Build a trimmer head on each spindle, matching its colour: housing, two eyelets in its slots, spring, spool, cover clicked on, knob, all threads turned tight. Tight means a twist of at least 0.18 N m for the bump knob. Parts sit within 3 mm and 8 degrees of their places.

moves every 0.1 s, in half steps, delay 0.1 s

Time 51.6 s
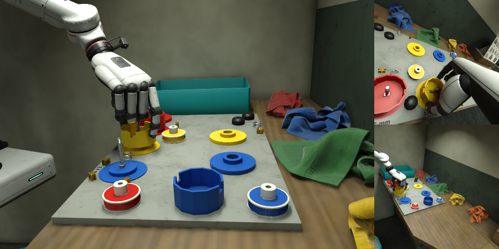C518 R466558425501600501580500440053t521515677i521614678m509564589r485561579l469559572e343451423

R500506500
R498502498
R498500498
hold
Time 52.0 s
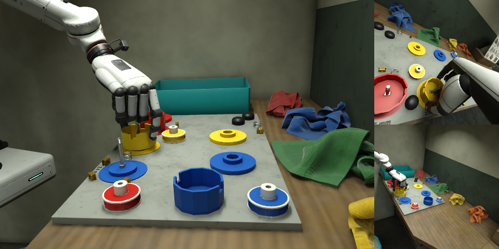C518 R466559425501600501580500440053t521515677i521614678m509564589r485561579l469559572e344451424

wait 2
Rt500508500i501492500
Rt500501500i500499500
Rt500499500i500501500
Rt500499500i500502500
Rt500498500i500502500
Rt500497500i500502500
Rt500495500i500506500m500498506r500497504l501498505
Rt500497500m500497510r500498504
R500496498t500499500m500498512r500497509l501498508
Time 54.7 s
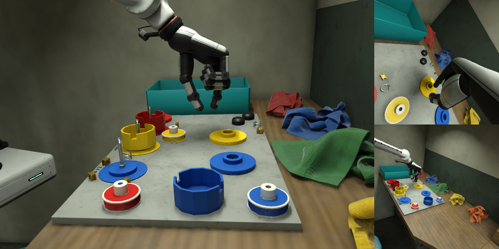C518 R515546435512596477588500547006t521545676i523582677m509562604r486557593l470556583e380457426

R563516513493454491500t501509498i501493498m500500496r500501496l501500497
R563516513495454491500t500501500i500502500m500500501r500500501l500500501
R567518512495452491500
R569522512494450489500t499496502i499507502m500500503r500500503
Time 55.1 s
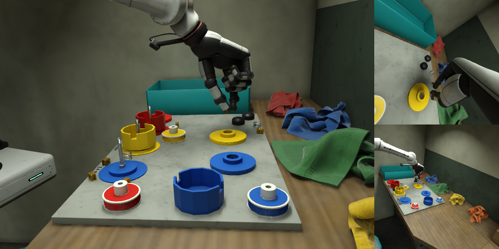C518 R528549438524594476570500571000t522550675i523581677m509562604r486557592l470556583e390462425

R566526510496452488500r500500501
R558526509498458490500
R541524506499470492500
R527520504499480494500
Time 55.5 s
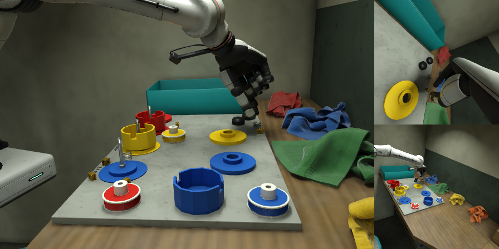C518 R542554441537591482543500591006t521547677i522586678m509562605r486557594l470556585e406473423

R512512502501488496500
R504506499
hold
hold
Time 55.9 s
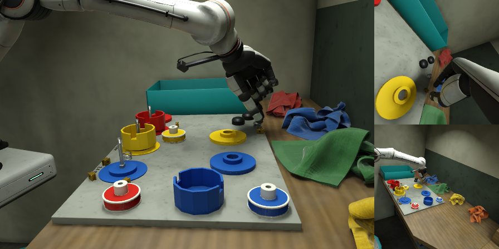C518 R546557441540590485536500593006t521547677i522586678m509562605r486557594l470556585e411478422

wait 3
R498504498
R498510498
R498520498
R500524498
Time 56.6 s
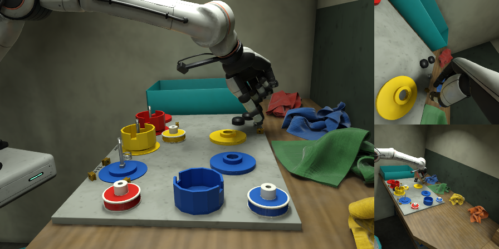C518 R546558441540591485536499593006t521547677i522586678m509562605r486557594l470556585e411478422

R500526498
R498526498
R496520501
R498512500
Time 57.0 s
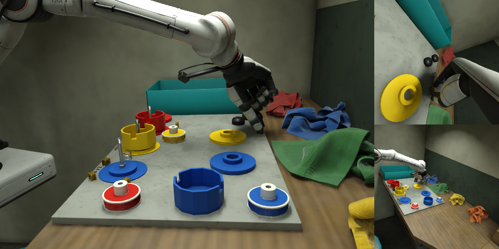C518 R546564441540591485536500593006t521547677i522586678m509562605r486557594l470556585e413479422

R498506498
R498508498
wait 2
Ri500501500
Rt501501499
Ri499502500
hold
R498506498
